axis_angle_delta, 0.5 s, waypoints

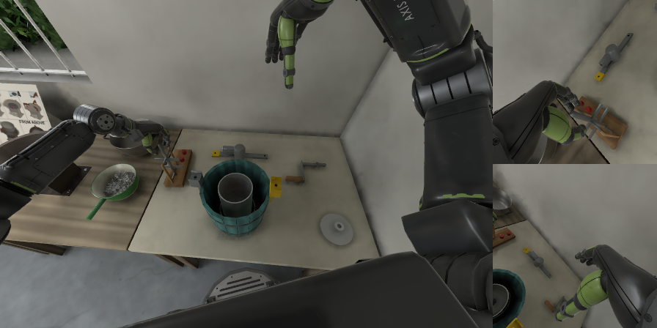R 463 -167 1261, 0 0 -100, 100 0 0, 96, tips 15 -12 123, 21 106 124, 4 106 125, -13 107 122, -28 104 102. L 600 193 958, 1 0 -100, -77 64 0, 35, tips 15 -22 124, 24 -72 126, 6 -72 125, -10 -40 66, -21 -39 60. Base. Camera 98 -16 1432, 60 -13 -79, -22 -98 0

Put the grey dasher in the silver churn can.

right position: 0.0 0.0 0.0; rotation: 0.17 -0.97 0.18 0.1
left position: 0.0 0.0 0.0; gripper: 2.3; thumb: 0.0 -0.6 0.0; index: 0.0 0.8 0.0; middle: 0.0 0.5 0.0; ring: 0.0 0.0 0.0; little: 0.0 0.0 0.0
